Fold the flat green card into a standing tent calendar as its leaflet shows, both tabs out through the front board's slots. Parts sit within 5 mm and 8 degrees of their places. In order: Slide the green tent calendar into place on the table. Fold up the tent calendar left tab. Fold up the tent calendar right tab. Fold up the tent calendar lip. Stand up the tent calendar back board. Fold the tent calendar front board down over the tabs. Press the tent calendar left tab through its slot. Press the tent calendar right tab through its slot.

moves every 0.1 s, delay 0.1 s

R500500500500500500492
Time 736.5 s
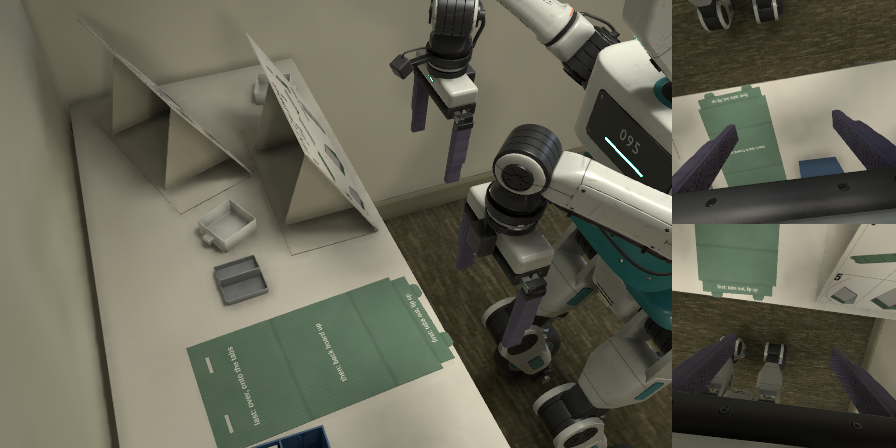C548 R539687465500600500467500594128e555632537 L549686385500600500533500406128e616631352

R500504494500499501500 L502505500500500501500
R500510485499498502480 L506512500499500502495
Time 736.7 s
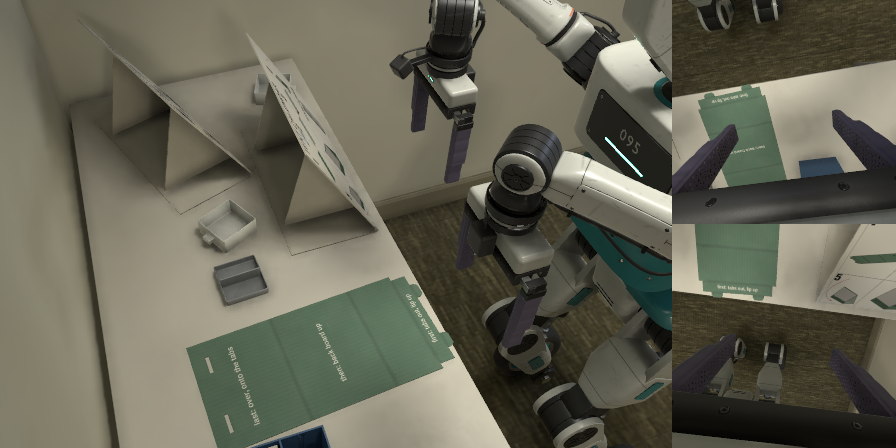C548 R539688464499600500467500594128e555632536 L550686385500600500533500406128e616632352

R501517475499498504500 L510520500499500503500
R501521468498497505468 L513526501499500504500
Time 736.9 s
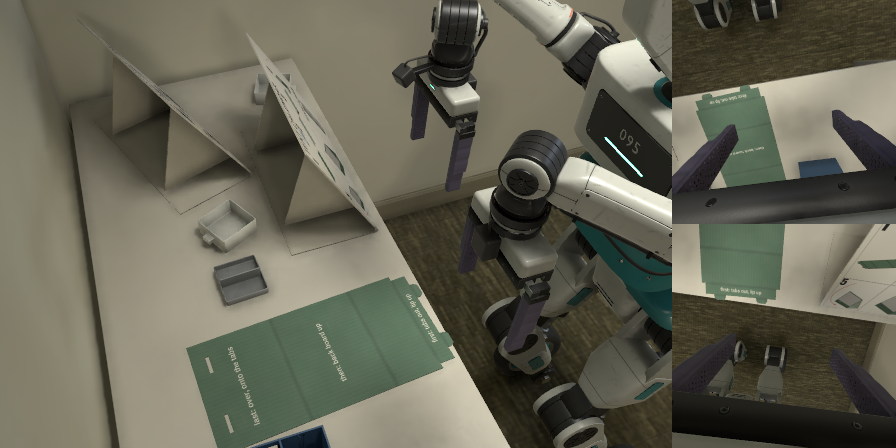C548 R539692459497600499465500594111e553633533 L552691385497600499533500406128e618633349

R500524464497497506500 L516531500498499505500
R499527463497497506491e495502474 L517534501498499506492
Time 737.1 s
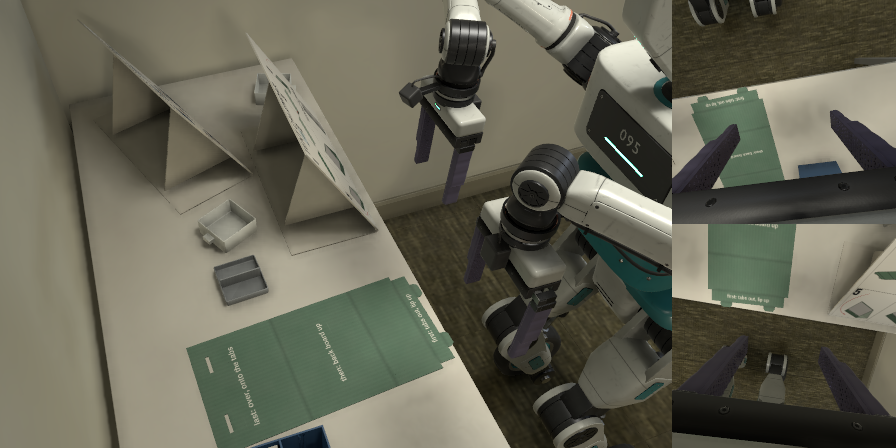C548 R539697451493600497463500593096e552633527 L555697385493600497534500406123e622635345

R498528465497497506500 L518535501498500506500e518509485
R496527468497498506494 L518536500498500506494e517509486
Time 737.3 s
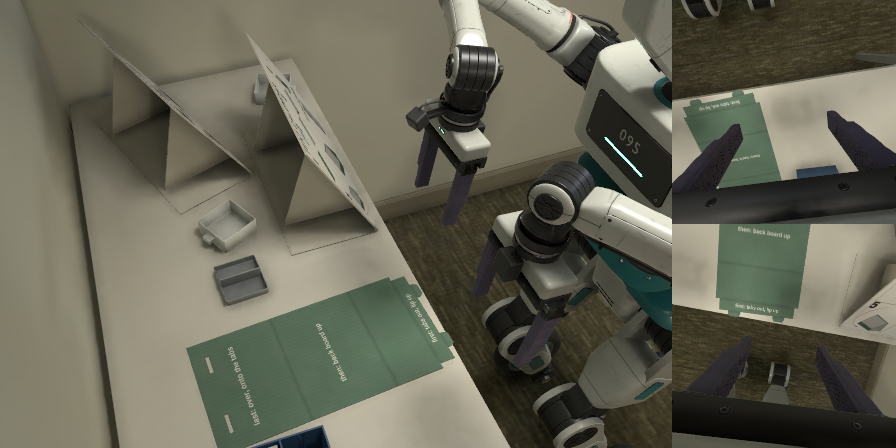C548 R539703443488599495461500592087e551634521 L559705385489599496534500406115e626637342

R493529471497499507500 L518535501498500506500e515510487
R490532473497500507495 L517533502498500505500
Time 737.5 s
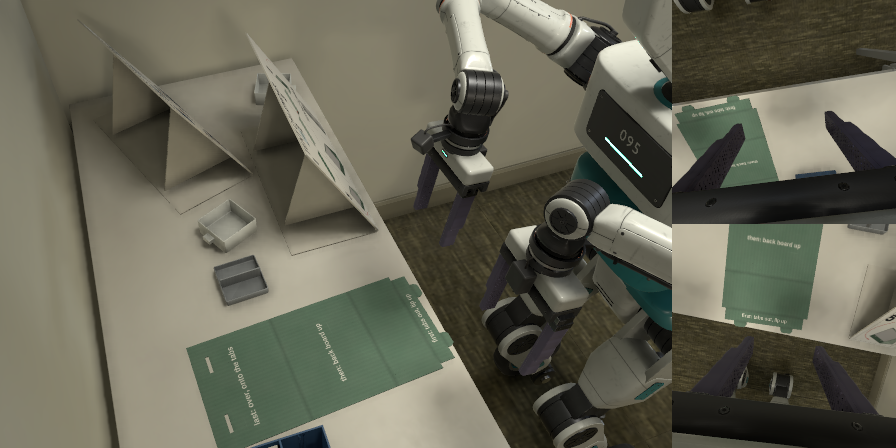C548 R537709437484598494460499592081e550635516 L563713385484598494534500406109e629639339

R487534475496500506500 L515529501499499505500
R485535477496500506494 L512524500499499504500
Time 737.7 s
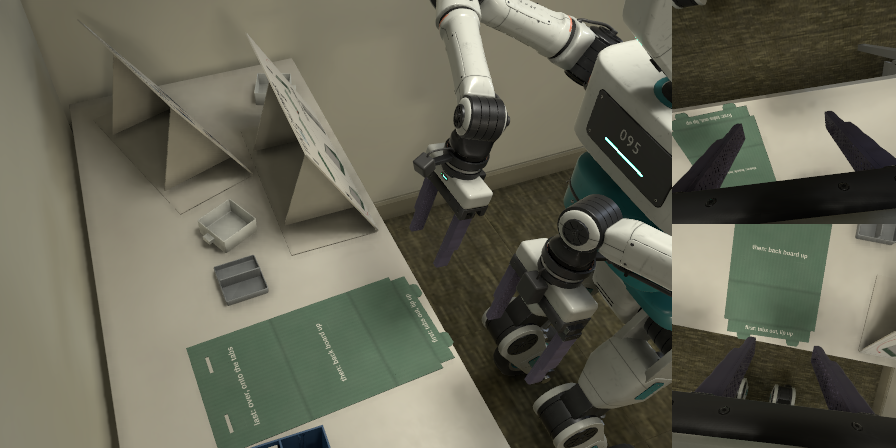C548 R535717431479597492460500592076e548638511 L566719386480598493534500406109e631642337

R485534479497500507500 L509517500499500502500
R485532482497500507500 L505510500500500501500
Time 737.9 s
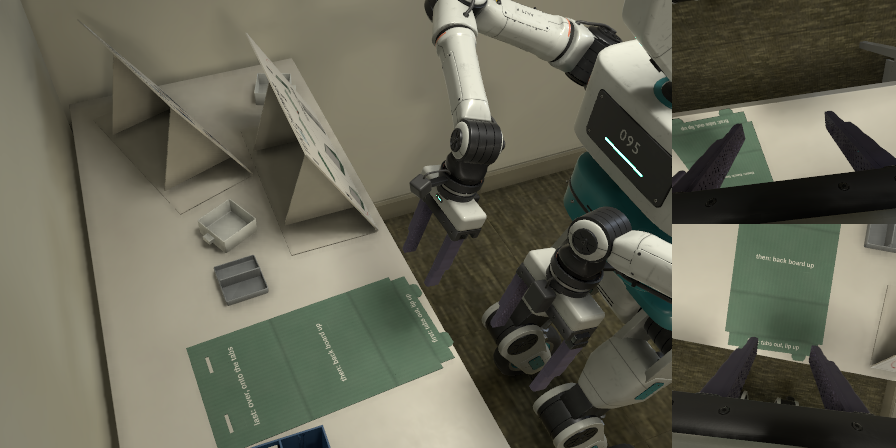C548 R531724426475596490460499592070e547642506 L568723386478597492535500406109e632643336

R487526485497500505500 L502504500500500501500
R490520489497500504500
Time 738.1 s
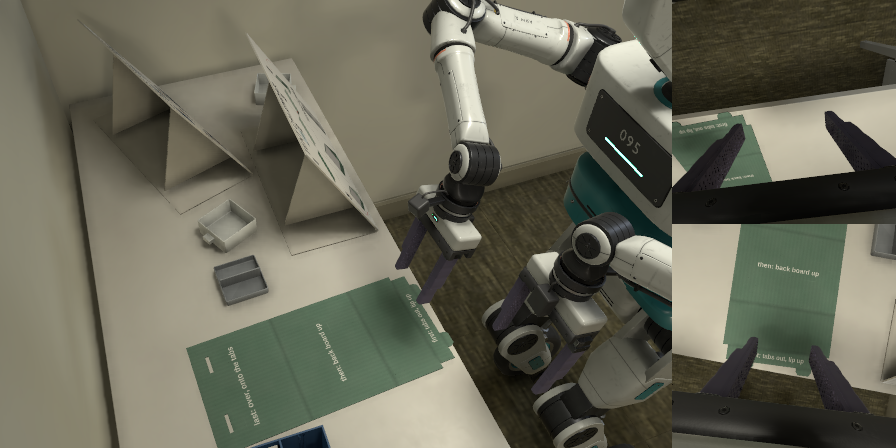C548 R529730423471595488460500592070e546645503 L569724386477597492535500406109e632644335

R494512494
R498505497
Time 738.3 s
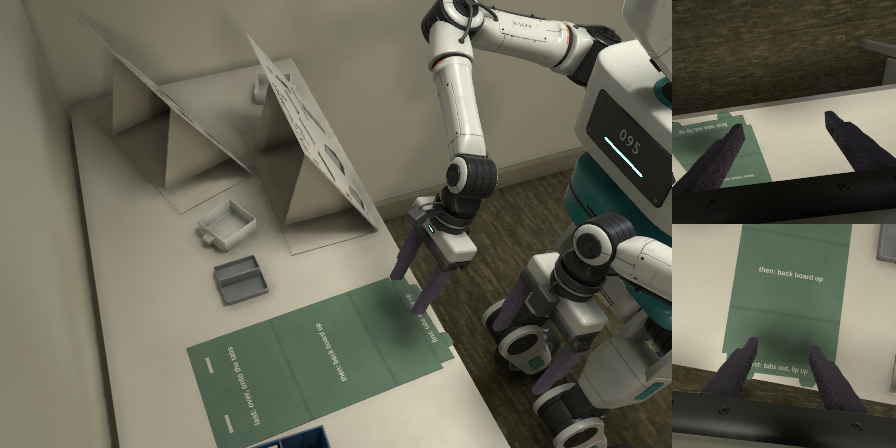C548 R527733422469594487460500592070e546647502 L569724386477597492535500406109e632644335

hold
hold
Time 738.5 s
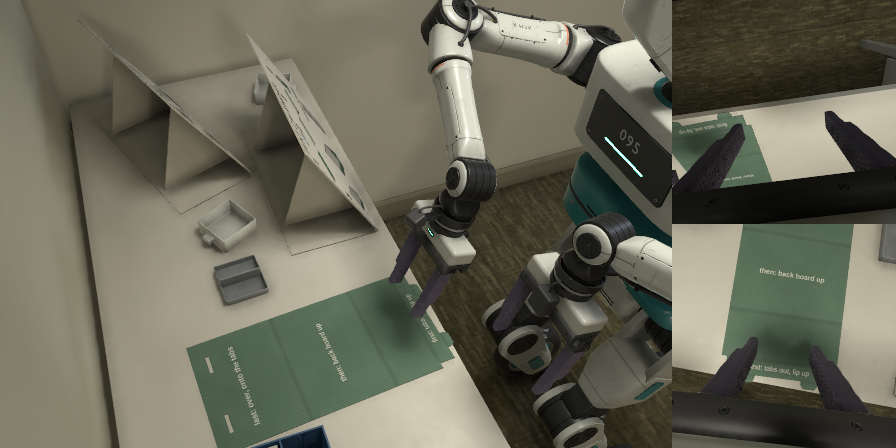C548 R527734421469594486460500592070e546647502 L569724386477597492535500406109e632644335

R499501500
R495509499
R490519497500499500500 L500501501
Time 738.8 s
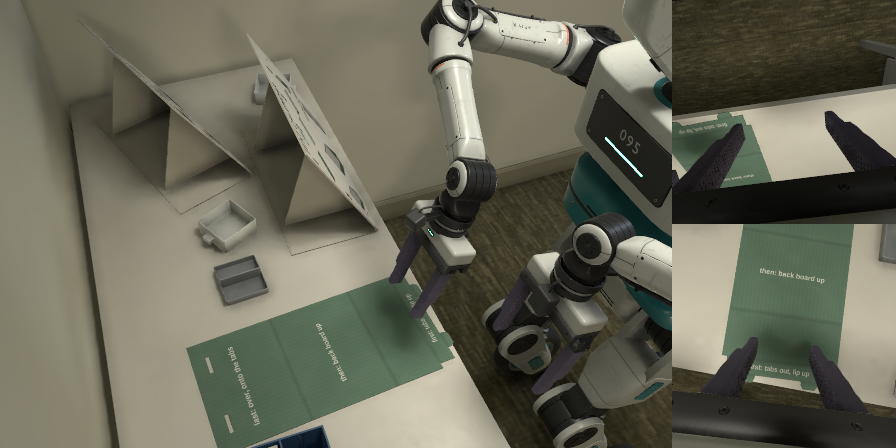C548 R527734421469594486460500592070e546648501 L569724386477597492535500406109e632644335

R485527494 L499502503
R483531494500499500500 L499503507500500501500
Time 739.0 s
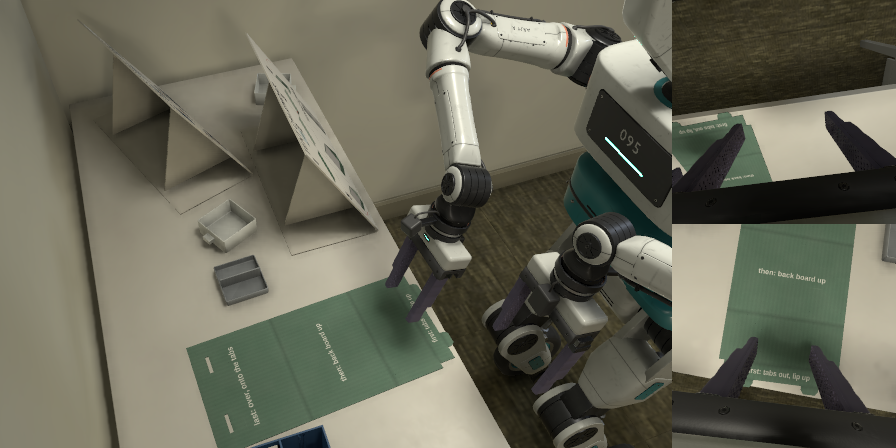C548 R524739420469594486460500591070e545652500 L569725386477597492535500406109e632644336

R486531495e498517490 L496507517499500503500
R490528496500499501500 L494513529498500505500
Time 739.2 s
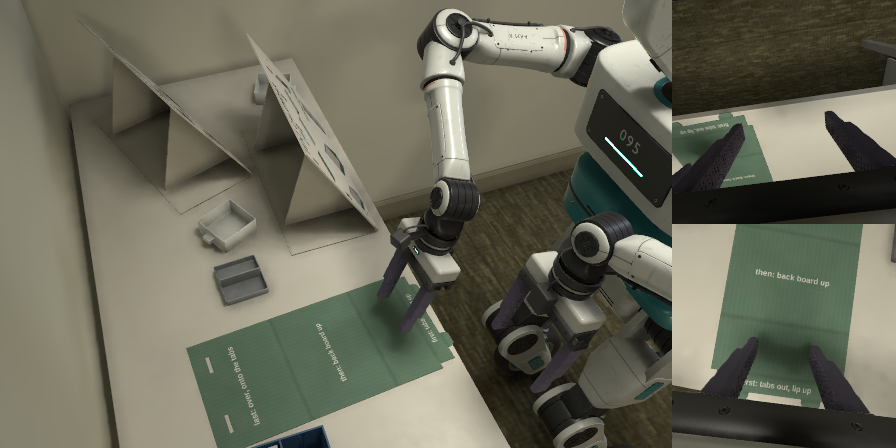C548 R520746419469594486459500591070e544656497 L568726388476597491535500406109e629643337

R494524498 L492517539497500508500e460491526
R498520499 L490520544496501509500e452493535
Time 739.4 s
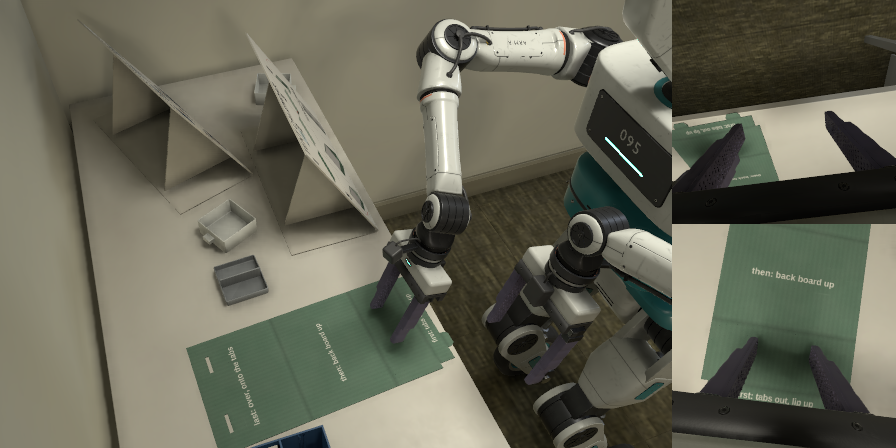C548 R518752418469594486459500591070e544659496 L567729395472595489535500406109e620641343

R501511500500500499500 L489521544496501510500e449499540
R503508501501501497500 L489522542497500511500e451506543
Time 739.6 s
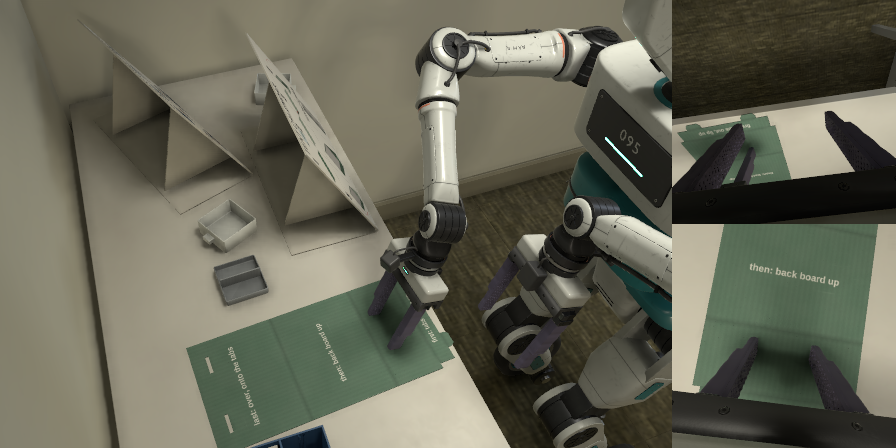C548 R518754418468594486458500591069e544660495 L565733405465593486534499406109e608641352

R510509503503502492500 L488521535497500511500e458510543
R518510505506504487500 L488520528496500512500
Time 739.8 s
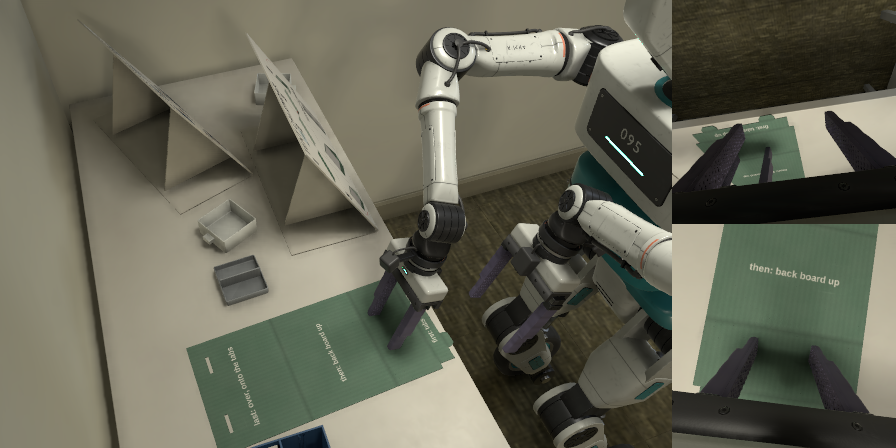C548 R518754418471595487459500591069e544661495 L563738414458589484534499406109e599643362

R524511506507505484500 L488520524495500514500
R525511506506504484500 L488520522495501515500
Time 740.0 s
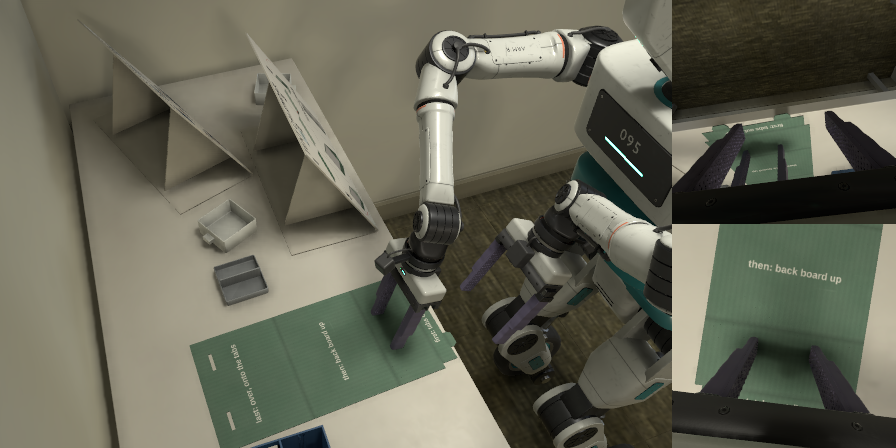C548 R522755419479598492462500593070e544662494 L560742419449584480535499406109e591647372

R520511505505503487500 L488519519495501515500
R514511504504501491500 L489517516495500515500
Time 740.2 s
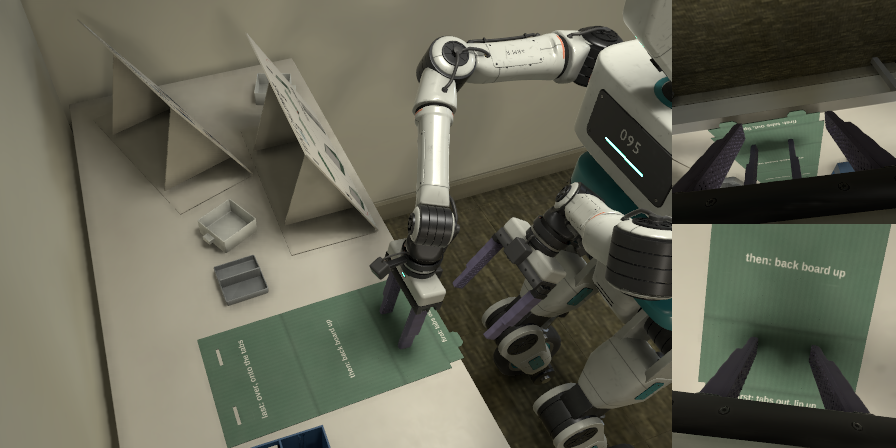C548 R526755420488599496465500594070e544664492 L557747424440577477534499406109e585653382

R510510503502500494500 L491514513496500512500
L493510510498500509500
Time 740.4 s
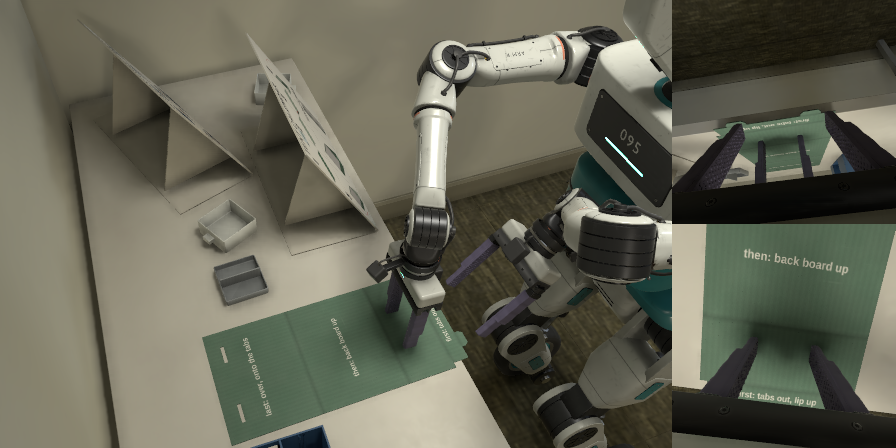C548 R527755420493600497465500594070e544665492 L555750428432569475534499406109e582658390

R506510502 L496505505499501505500
hold
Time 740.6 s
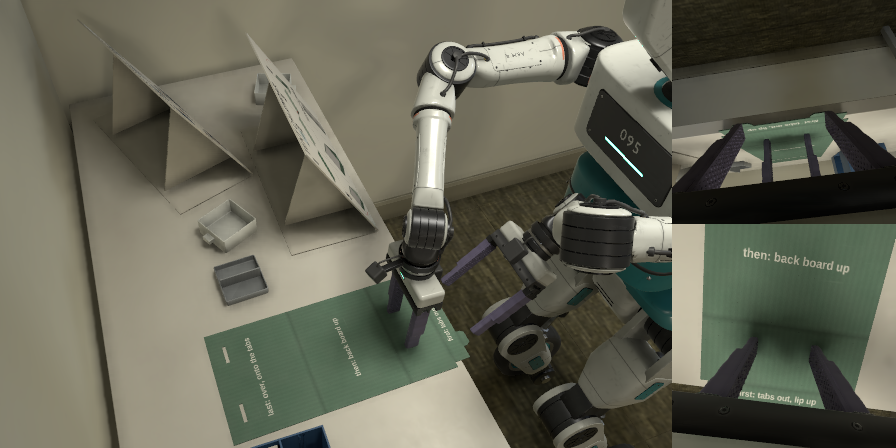C548 R527755420493600497465500594070e544665492 L554752430428565474534500406109e581660394

hold
hold
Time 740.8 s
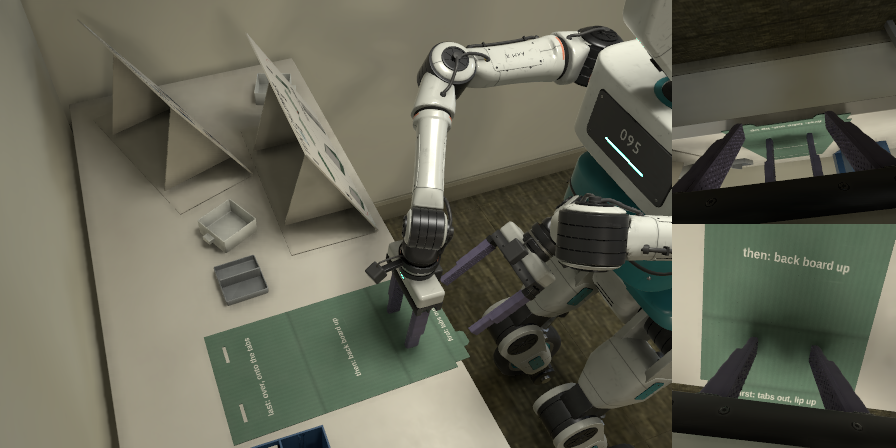C548 R527755420493600497465500594070e544665492 L554752430428564474534500406109e581660394

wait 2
L499501499
hold
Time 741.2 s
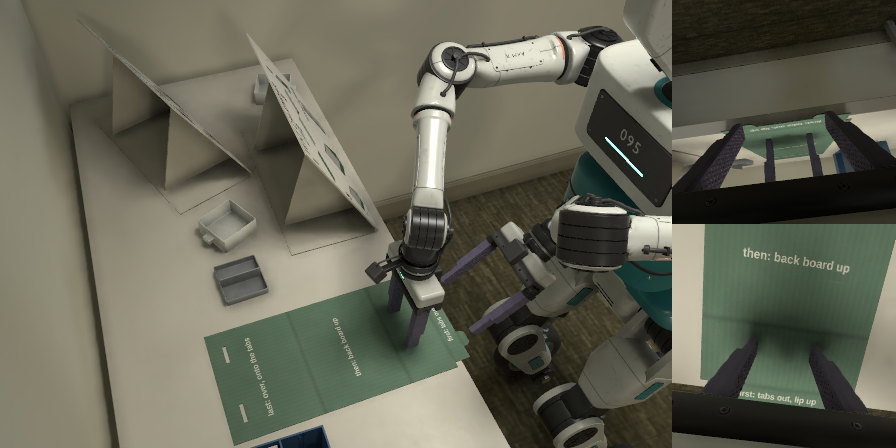C548 R527755420493600497465500594070e544665492 L554752430428564474534500406109e581660393

hold
hold
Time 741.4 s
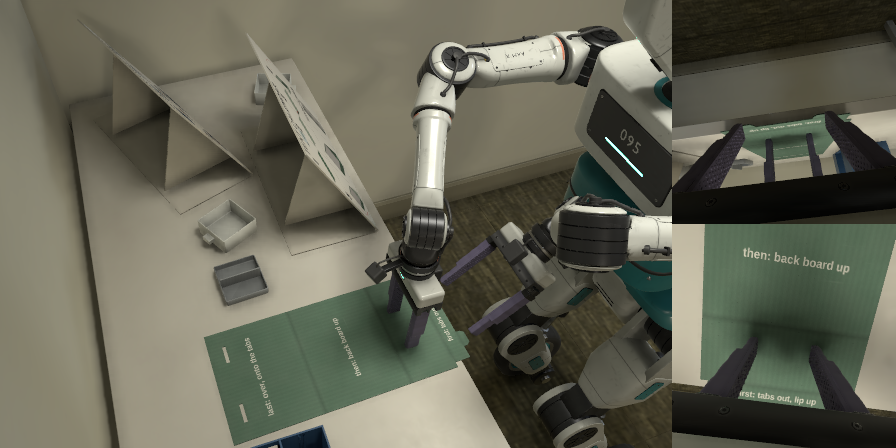C548 R527755420494600497465500594070e544665492 L554752429428564474534500406109e581660393

L497506499500499500500
L494511499500498499500
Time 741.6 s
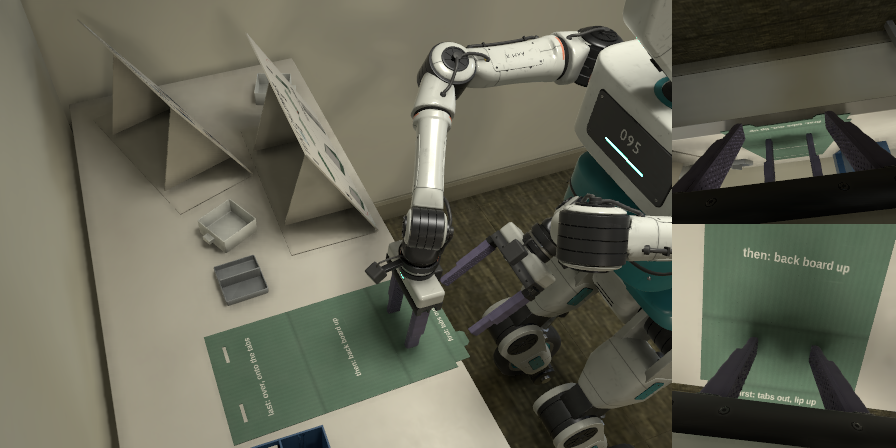C548 R527755420493600497465500594070e544665492 L553753429428564474534500406109e581661394

L495513500
L497513499
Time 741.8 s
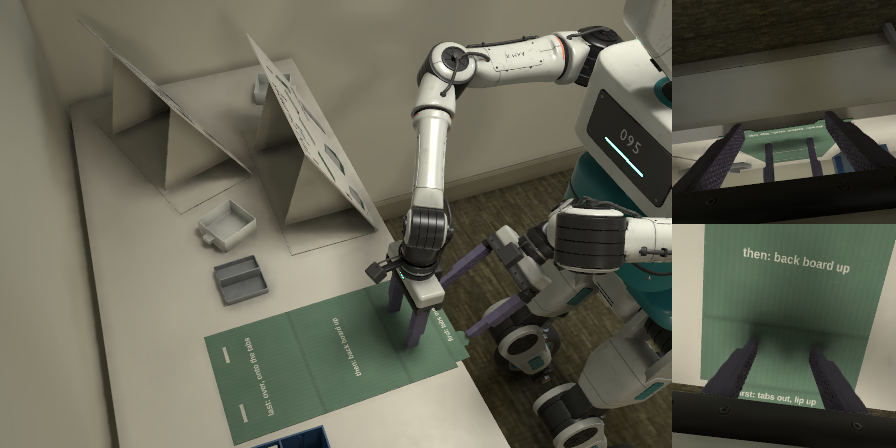C548 R527755420494600497465500594070e544665492 L552756429429565473535500406109e581663394

L497511498
L496510498
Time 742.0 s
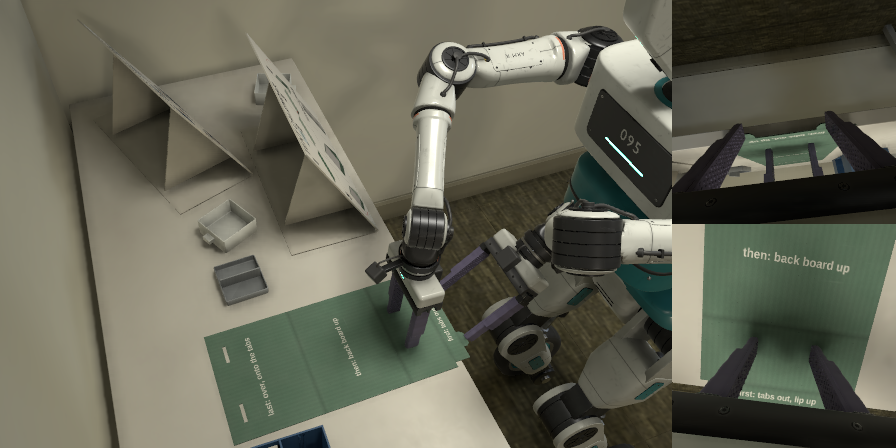C548 R527755420493600497465500594070e544665492 L552758429429565473535500406109e581665395

L495508498
L495506497
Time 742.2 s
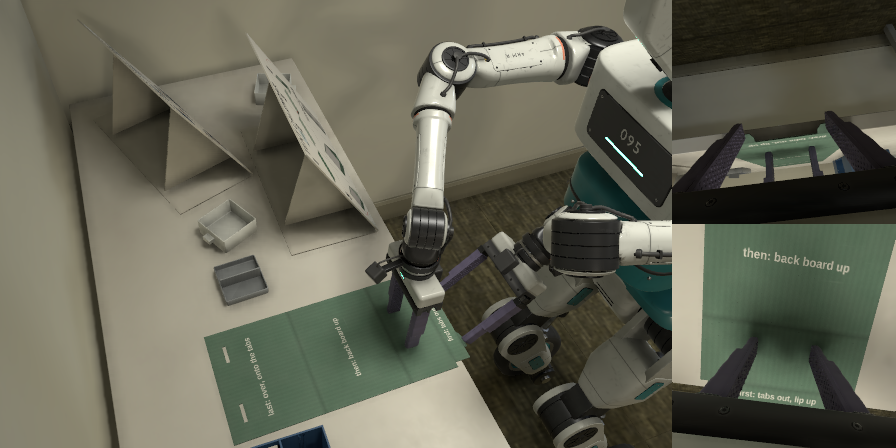C548 R527755420493600497465500594070e544665492 L551760429428564473535500406109e580665395

L494504497
L492500497
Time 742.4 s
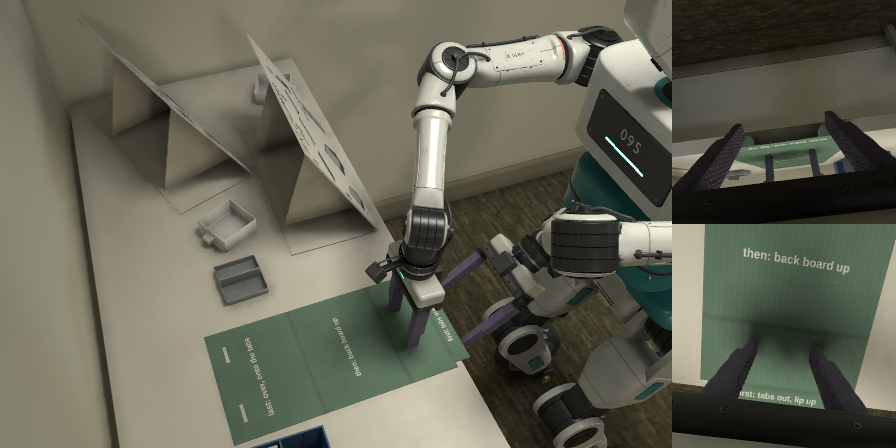C548 R527755420493600497465500594070e544665492 L550761428429565473535500406109e580666394

L493495497
L494491498
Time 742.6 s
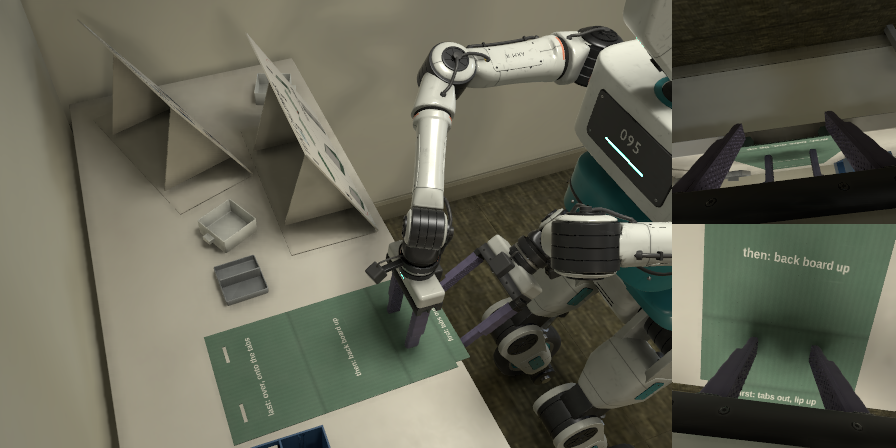C548 R527755420494600497465500594070e544665492 L549760428429565473535500406109e581665394

L495489498
L495487498
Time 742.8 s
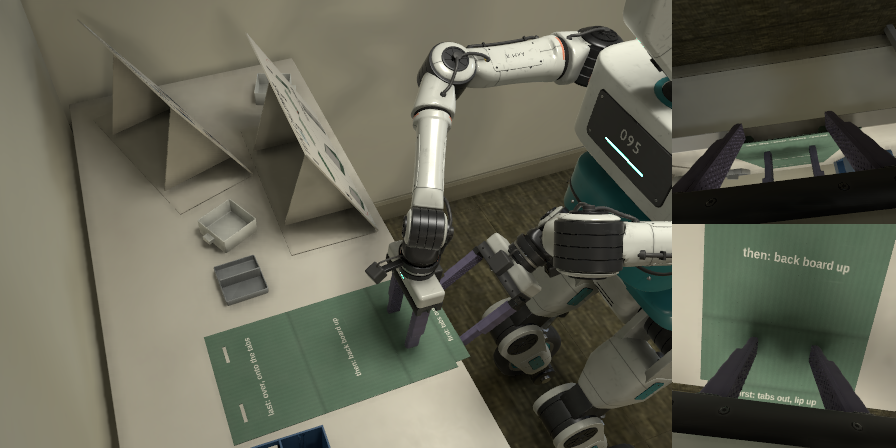C548 R527755420494600497465500594070e544665492 L549758428429566473535500406109e581663393

L493485497
L488485495
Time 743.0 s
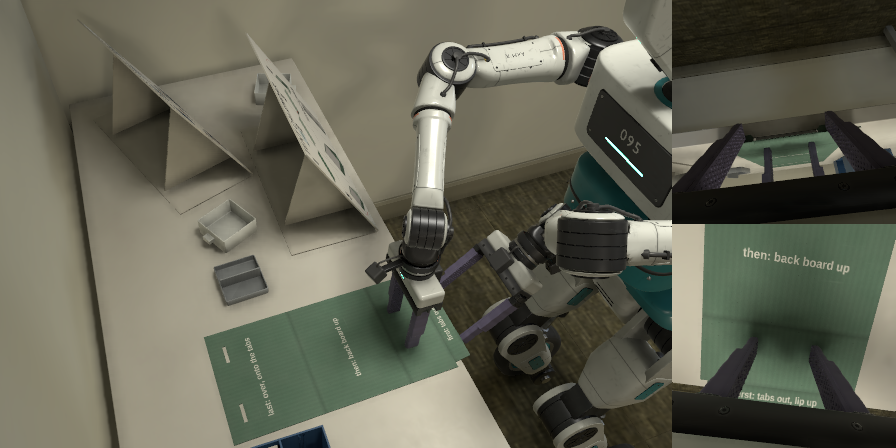C548 R527755420493600497465500594070e544665492 L549756428430566474535500406109e581661392

L485487494
L483490493499500502500
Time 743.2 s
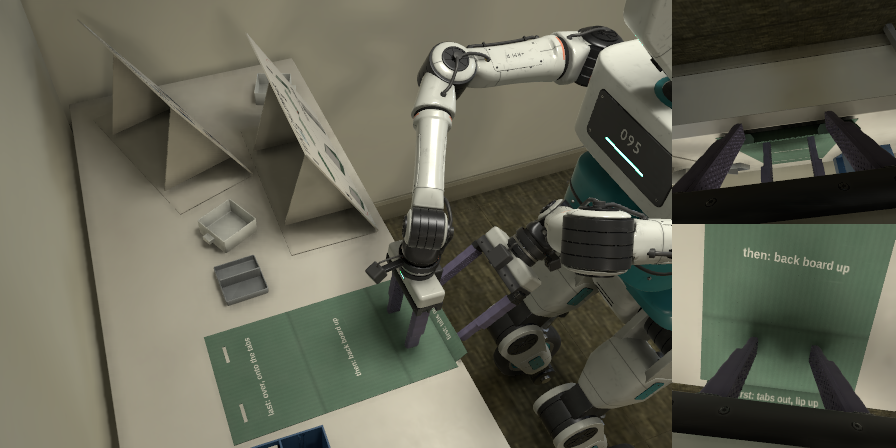C548 R527755420493600497465500594070e544665492 L547753427429566473535500406109e582659390

L482494493
L483498492
